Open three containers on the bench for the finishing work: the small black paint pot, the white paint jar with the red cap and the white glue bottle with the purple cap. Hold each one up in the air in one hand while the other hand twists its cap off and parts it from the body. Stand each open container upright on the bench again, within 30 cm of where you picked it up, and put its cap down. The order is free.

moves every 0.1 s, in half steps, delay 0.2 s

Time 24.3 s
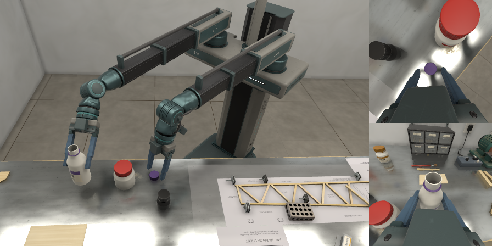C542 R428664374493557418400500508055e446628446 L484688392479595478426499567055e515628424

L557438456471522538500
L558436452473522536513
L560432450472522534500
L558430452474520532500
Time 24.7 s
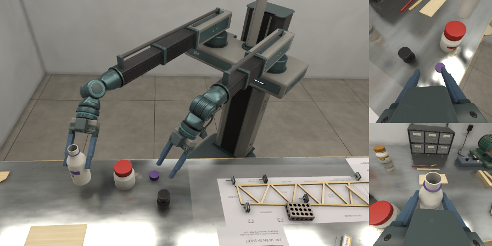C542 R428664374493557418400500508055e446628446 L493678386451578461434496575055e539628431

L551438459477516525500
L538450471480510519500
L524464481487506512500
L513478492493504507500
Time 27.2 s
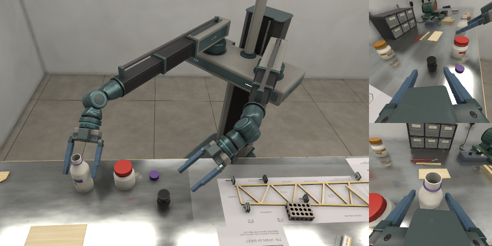C542 R428675374493557418400500508080e446639446 L509671372426550456449500586068e566639423

R502494512
R503492526498500500500
R505486552494500501500
R506480578492500501500
R516476593490500499500
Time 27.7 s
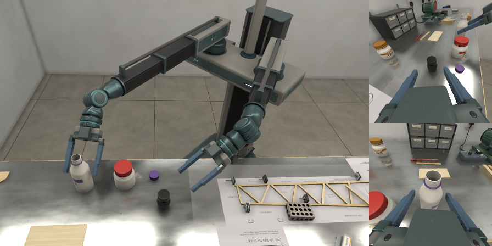C542 R428674376493556417400500508080e447639449 L509671372425550456449500586068e566639423

R529476595490502497500
R546480591491504495500
R562484585493506493500
R571488577495506493500
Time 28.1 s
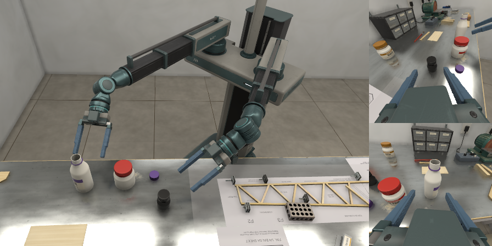C542 R432671394493550414400501509080e451639468 L509671372426550456449500586068e566639423

R574490573497506490472
R567494562497504490500
R555494549497504492500
R539496535
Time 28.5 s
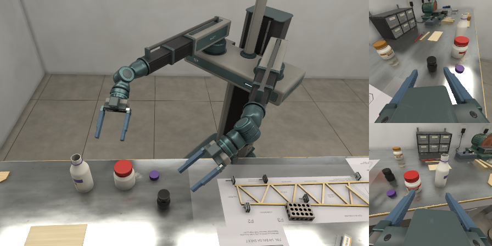C542 R446669411492547412401507513080e466639487 L509671372426550456449500586068e566639423

R523496523500502498500
R512498511
hold
hold
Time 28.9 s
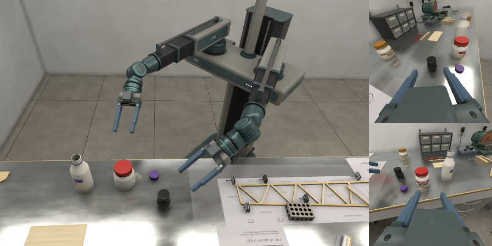C542 R455668419492546412402511515052e475639495 L509671372426550456449500586068e566639423

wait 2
R501498504 L503498504
R501510504e498514500 L502510502e500514500
R500528502e500532500 L500528502e500532498
R500544500e500544498 L500544502e498544498
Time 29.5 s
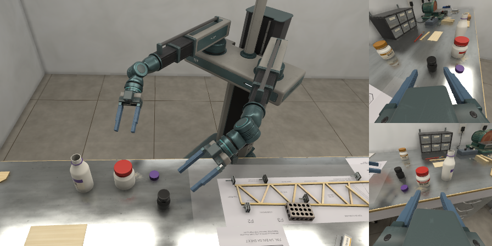C542 R455669420492547412402511515052e475639495 L509671372426550456449500586068e566639423

R500550502e499544496 L500550502e498544498
R503552504e499544496 L500550502e497544496
R502546502e500544498 L500546502e498544498
R500536502e500544502 L500536502e502544502
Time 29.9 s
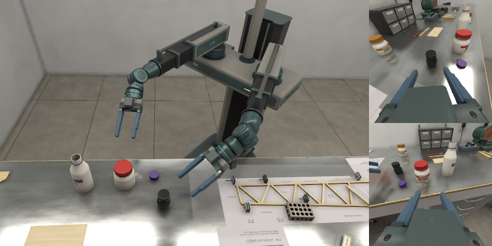C542 R455677420492547412402511515052e475647495 L509679372426551456449500586068e566647423

R500518502e498528502 L500518502e502528502
hold
hold
hold
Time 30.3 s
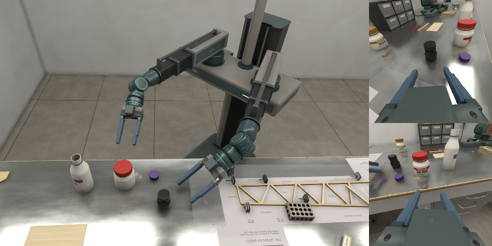C542 R455685420492547412402511515052e475656495 L509688372426550456449500586068e566656423

hold
R500496502497512474500 L492498497
R500496502495528448500 L481500492
R500498502492540426500 L464502485502500498500
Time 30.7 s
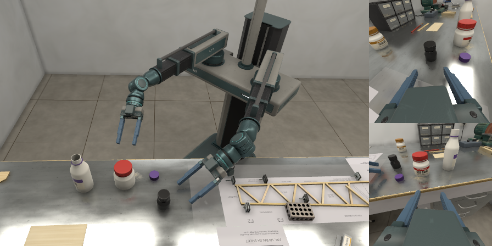C542 R455685420492547412402511515052e475656495 L509687372426550456449500586068e566656423

R502496502490546413500 L450504476501500496500
R500496502490550407500 L446504473501500496500
R500498502491552402500 L448504473501500496500
R502496502491550402500 L459502477502500498500
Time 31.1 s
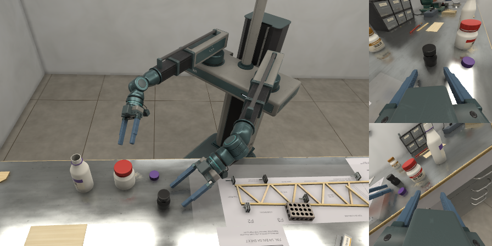C542 R455685420492546412427557537052e475656495 L502688369426552456449500586068e559656419

R502496502489550405500 L467500482502500498500
R500496502491542420500 L480498489
R500496502494534438500 L487496496
R500496502497520464500 L496496499
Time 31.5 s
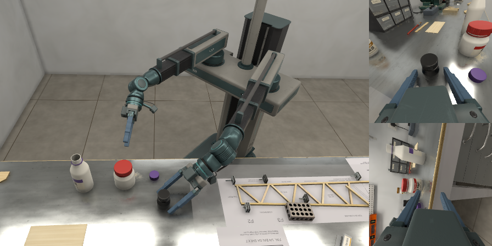C542 R455685420492547412499588547052e475656495 L492690363428554457449500586068e550656412

R502496502498506488500
hold
L500496502500500500460
L500496502500500500460
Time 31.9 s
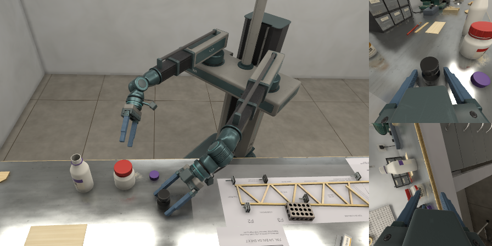C542 R455685420492547412532585542052e475656495 L490690362428554457449500586068e548656411

L500496502500500500460
hold
hold
L500496502500500500460
L500496502500500500460
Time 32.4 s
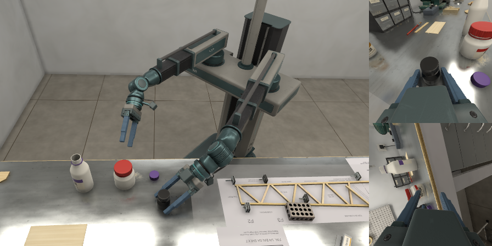C542 R455685420492547412532585542052e475656495 L490690362428554457449500586048e548656411

L500496502500500500490
L500496502500500500490
L500496502500500500490
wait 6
L502496502
hold
hold
hold
R500494502 L500492502
R500484502e500486498 L500484502e500486498
R500470502e500474500 L500470502e500474498
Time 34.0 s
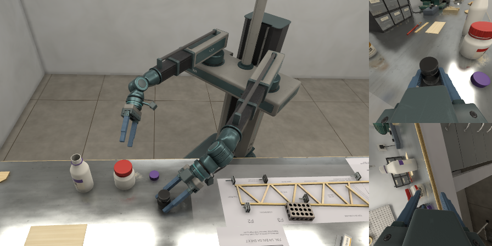C542 R455685420492547412532585542052e475656495 L490690362428554457449500586043e548656411

R502456502e500462500 L502456502e500462500
R503446504e500456502 L502444502e502456500
R501438504e501456504 L500436502e504456501
R500440502e498456502 L500438502e502456502
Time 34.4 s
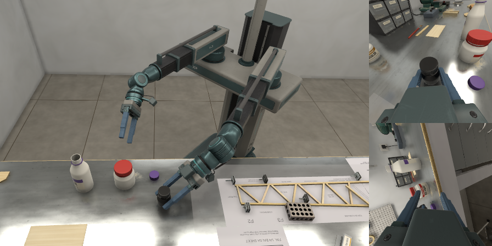C542 R455679420492546412532585542052e475651495 L490684362428554457449500586043e548651411

R500446502e500456498 L500444502e500456500
R500448502e500456498 L500446502e500456500
R500446502e500456500 L500446502e500456500
R500446502e500456500 L502446502e500456500
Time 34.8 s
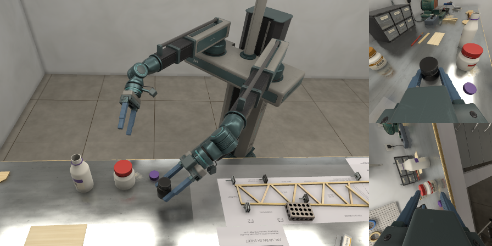C542 R455668420492545411532586541052e475640496 L490673362427553457449500586043e549640411

R502448502e500456498 L502446502e500456500
R502448502e500456498 L500448502e500456500
R500448502e500456498 L500446502e500456500
R500454502e498456498 L501452504e498456498
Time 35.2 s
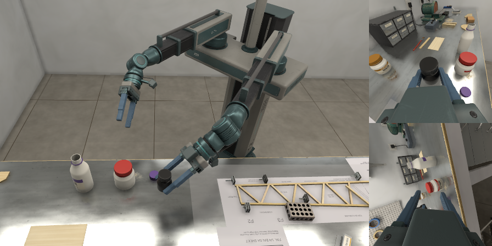C542 R455658420492545411532586541052e475631496 L490663362427553457449500586043e549631411

R500464502e497460496 L501462504e496460499
R502476502e499476496 L500476502e496476497
hold
hold
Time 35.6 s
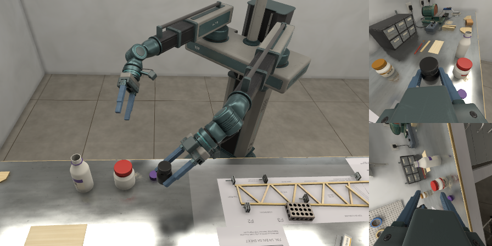C542 R455650420492547412532585542052e475621495 L490654362428554457449500586043e548621411

R500498502
hold
hold
R508502497503502490500 L505506505499506492500
R518512487507504475500 L507518509498514482500
